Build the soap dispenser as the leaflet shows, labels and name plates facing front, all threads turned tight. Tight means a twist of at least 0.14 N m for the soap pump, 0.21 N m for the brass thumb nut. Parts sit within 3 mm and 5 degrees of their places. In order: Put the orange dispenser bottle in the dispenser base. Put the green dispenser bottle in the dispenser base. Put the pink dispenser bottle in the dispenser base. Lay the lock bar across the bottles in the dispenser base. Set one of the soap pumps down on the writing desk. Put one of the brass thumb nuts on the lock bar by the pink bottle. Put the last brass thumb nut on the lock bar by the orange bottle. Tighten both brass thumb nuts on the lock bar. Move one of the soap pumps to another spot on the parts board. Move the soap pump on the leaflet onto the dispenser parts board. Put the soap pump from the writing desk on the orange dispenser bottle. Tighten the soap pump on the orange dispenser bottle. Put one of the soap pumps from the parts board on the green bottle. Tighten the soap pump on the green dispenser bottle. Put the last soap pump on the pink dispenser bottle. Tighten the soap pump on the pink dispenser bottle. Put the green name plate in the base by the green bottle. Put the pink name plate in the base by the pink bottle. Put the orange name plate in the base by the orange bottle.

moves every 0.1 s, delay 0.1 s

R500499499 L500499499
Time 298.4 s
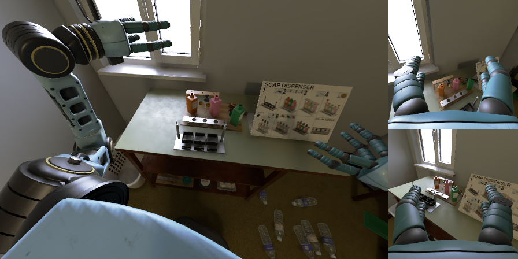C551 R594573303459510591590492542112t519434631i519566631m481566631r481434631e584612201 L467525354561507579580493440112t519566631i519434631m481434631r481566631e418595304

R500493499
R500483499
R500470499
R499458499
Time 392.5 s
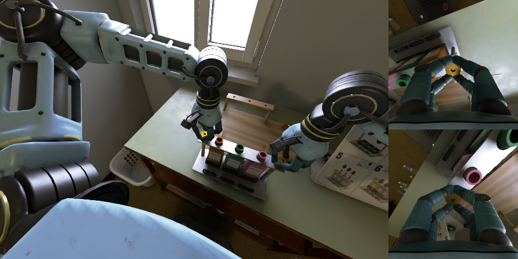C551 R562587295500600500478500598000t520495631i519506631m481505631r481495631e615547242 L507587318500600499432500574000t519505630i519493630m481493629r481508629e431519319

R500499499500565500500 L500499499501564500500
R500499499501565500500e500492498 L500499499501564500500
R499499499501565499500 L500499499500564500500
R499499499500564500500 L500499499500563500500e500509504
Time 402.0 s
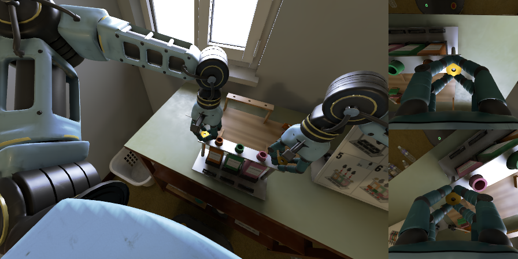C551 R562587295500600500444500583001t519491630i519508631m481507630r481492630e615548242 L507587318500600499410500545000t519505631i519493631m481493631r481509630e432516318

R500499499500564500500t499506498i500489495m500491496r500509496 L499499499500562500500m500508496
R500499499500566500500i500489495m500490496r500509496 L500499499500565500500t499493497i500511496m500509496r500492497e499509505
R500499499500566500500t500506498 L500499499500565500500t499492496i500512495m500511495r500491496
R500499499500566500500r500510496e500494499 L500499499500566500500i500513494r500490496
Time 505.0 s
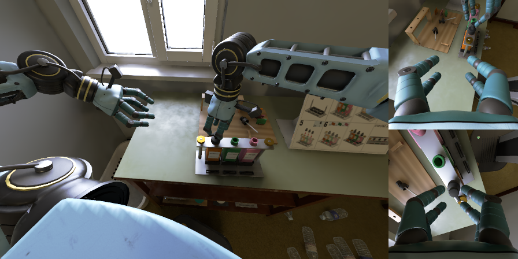C551 R517580319500600501458501409027t518478631i519522631m481522631r481478631e576522269 L461569326574564518523500403050t519533631i519467631m481467631r481533631e386524248

R501500499501437500500
R500500499501437500500
R500500498500437500500
R500500498500437500500
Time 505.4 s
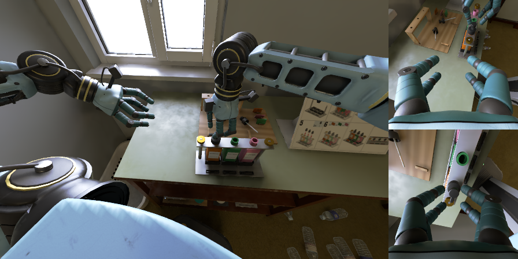C551 R517580319499600501535501406027t518478631i519522631m481522631r481478631e578526270 L461569326574564518523500403050t519533631i519467631m481467631r481533631e386524248

R500500499500438500500
R501499499500438500500
R501499499500437500500
R501499499500437500500
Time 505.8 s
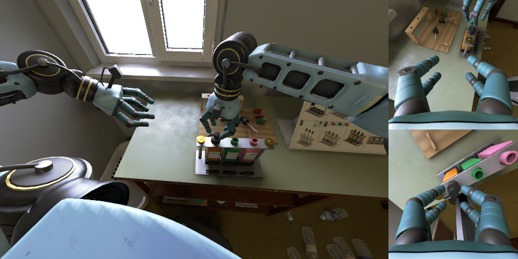C551 R517580319499600500591501458027t518478631i519522631m481522631r481478631e578530271 L461569326574564518523500403050t519533631i519467631m481467631r481533631e386524248

R500500499500437501500
R500500498500437501500
R500500498501437501500
R501500498501437500500
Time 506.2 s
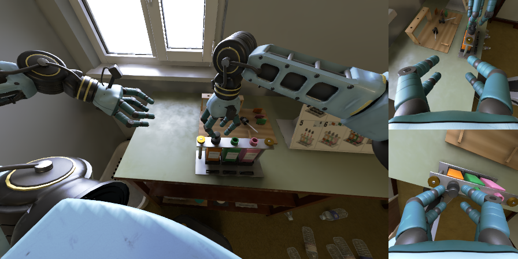C551 R517580319499600499594501534027t518478631i519522631m481522631r481478631e578533272 L461569326574564518523500403050t519533631i519467631m481467631r481533631e386524248

R501499499500437500500
R500499499500437500500
R500501499500441500500
R500509499500459500500e501504500
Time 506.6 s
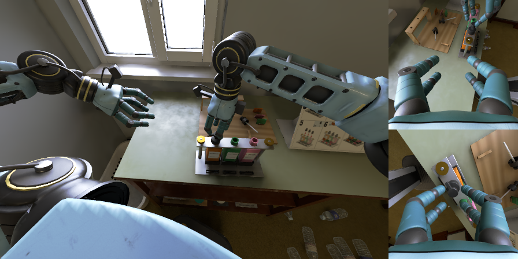C551 R517580319500600499542501591027t518478631i519522631m481522631r481478631e578536273 L461569326574564518523500403050t519533631i519467631m481467631r481533631e386524248

R501519498500480500500
R501530498
R501534499
R501525499
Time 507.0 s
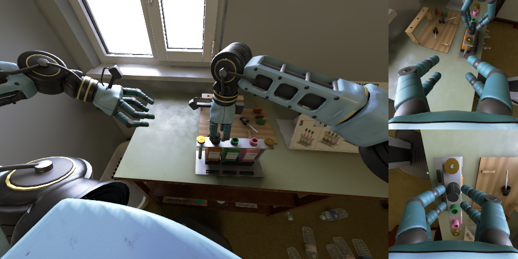C551 R517586319500600499507501600027t518478631i519522631m481522631r481478631e578539274 L461569326574564518523500403050t519533631i519467631m481467631r481533631e386524248

R500512499
hold
R500500498
hold
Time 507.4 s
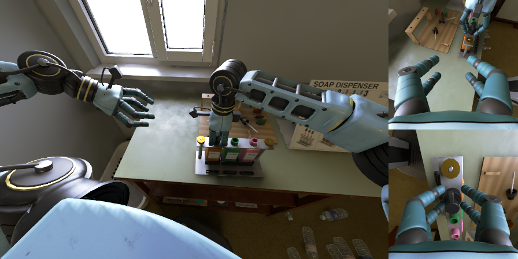C551 R517593319500600499507501600027t518478631i519522631m481522631r481478631e579542274 L461569326574564518523500403050t519533631i519467631m481467631r481533631e386524248

Rt500505500i500495500m500495500r500504500
hold
Rt500505500i500495500m500495500r500504500
Rt500505500i500495500m500495500r500504500
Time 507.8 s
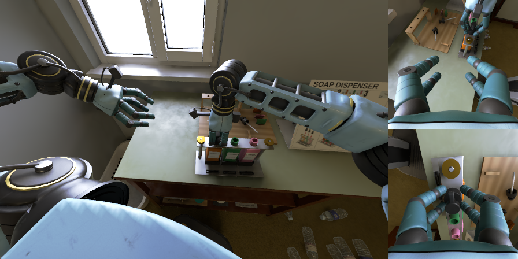C551 R517593319500600499507501600021t518482631i519519631m481519631r481481631e579542274 L461569326574564518523500403050t519533631i519467631m481467631r481533631e386524248

Rt500505500i500495500m500495500r500504500
Rt500505500i500495500m500495500r500504500
Rt500500499i500499500m500498500r500504500
Rm500501500r500504501
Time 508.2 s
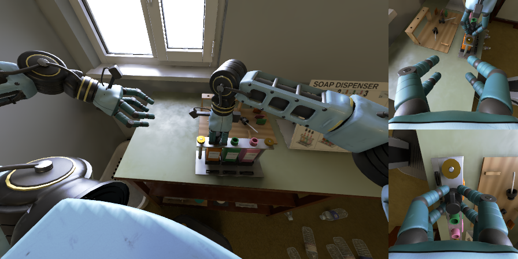C551 R517593319500600499507501600012t518486632i519514632m481514631r481485631e579542274 L461569326574564518523500403050t519533631i519467631m481467631r481533631e386524248

Rt500502499i500497499m500498499r500501500
Rt500508498i500489496m500489496r500508497
Rt500513496i500482492m500482493r500514493
Ri500482492m500483493r500515493
R501499499500503500500m500484493
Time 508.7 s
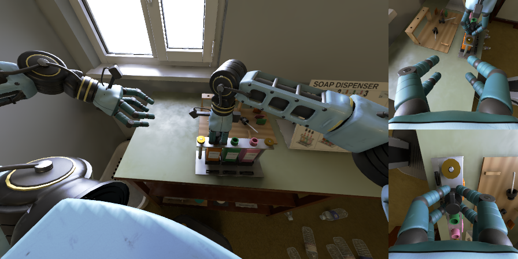C551 R517593319500600499507501600008t519488631i519512631m481512631r481488630e579542274 L461569326574564518523500403050t519533631i519467631m481467631r481533631e386524248

R501499499500521500500t500511495r500514493
R501499499500541500500i500483492m500484492r500515493
R500500499500556500500
R500499499500560500500t499511495i500482491m500482491r500517492
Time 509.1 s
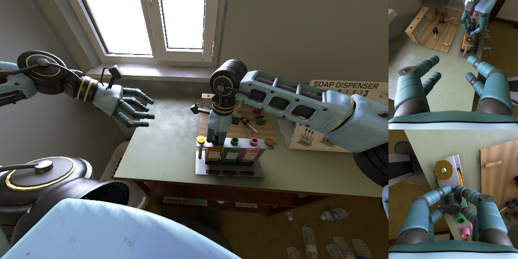C551 R517593319500600498538501593005t520489630i519511630m481511630r481488630e579541274 L461569326574564518523500403050t519533631i519467631m481467631r481533631e386524248

R500499498500561500500t499512494i500480489m500480490r500519490
R501499498501561500500t499513494
R501499498501562500500
R500499499500562500500t499512495i500480490
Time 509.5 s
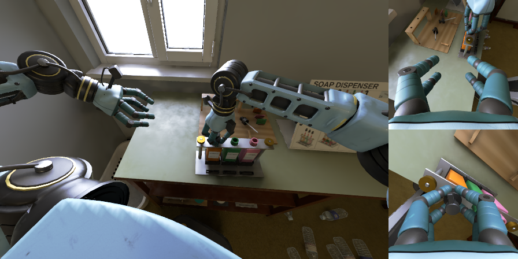C551 R517593318499600499591501541004t520490630i519510630m481511630r481489630e579540273 L461569326574564518523500403050t519533631i519467631m481467631r481533631e386524248

R500499499500562500500
R500499499500561500500
R500499499500561500500
R500499499500561500500
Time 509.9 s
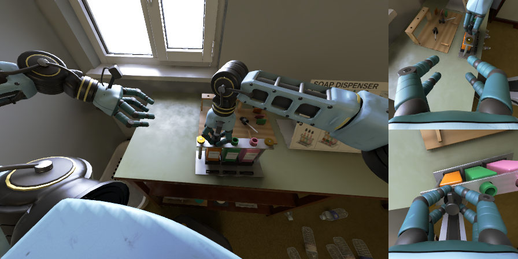C551 R517593319499600500594501466004t520490630i519510630m481511630r481489630e579539273 L461569326574564518523500403050t519533631i519467631m481467631r481533631e386524248

R500499499500562500500
R500499499501562500500e499490498
R500499499501561500500
R501499499500561500500
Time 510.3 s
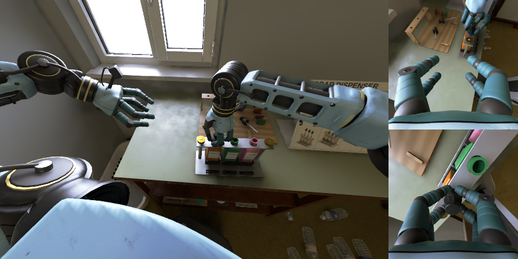C551 R517593319499600501544501410004t520490630i519510630m481511630r481489630e579536273 L461569326574564518523500403050t519533631i519467631m481467631r481533631e386524248

R501499499500561500500
R500499499500562500500
R501499499500562500500
R501499499500562500500
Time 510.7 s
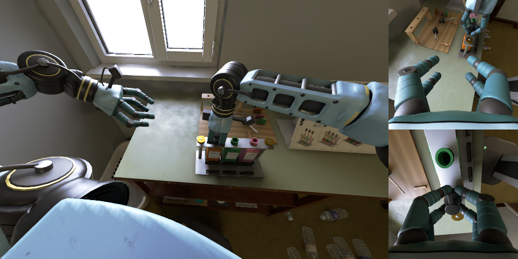C551 R517593318500600501470501405004t520490630i519510630m481511630r481489630e579533272 L461569326574564518523500403050t519533631i519467631m481467631r481533631e386524248

R501499499500561500500
R500499499500558500500
R501499499500540500500
R501499499500520500500
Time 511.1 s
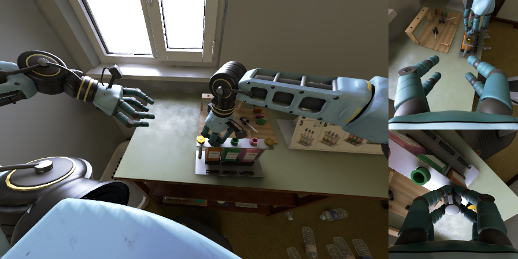C551 R517593319501600501414501450004t520490630i519510630m481511630r481489630e578530272 L461569326574564518523500403050t519533631i519467631m481467631r481533631e386524248

hold
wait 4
R501498499t499506498i500489496m500490496r500510496
R501497499500499500500t500499500i500499500m500501500r500501500
R501494499500491500500t500498500i500502500m500502500r500498500
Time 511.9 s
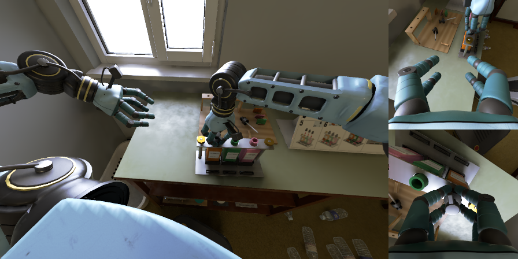C551 R517593319501600501409501458004t520490630i519510630m481511630r481489630e577530272 L461569326574564518523500403050t519533631i519467631m481467631r481533631e386524248

R501488499501483500500t500496500i500504500m500503500r500496500
R501473499501484500500t499492500i500508499m500507500r500492500
R500460499500488500500t499491500i500508499m500508499r500491500
R500467498500475500500m500506500r500495500
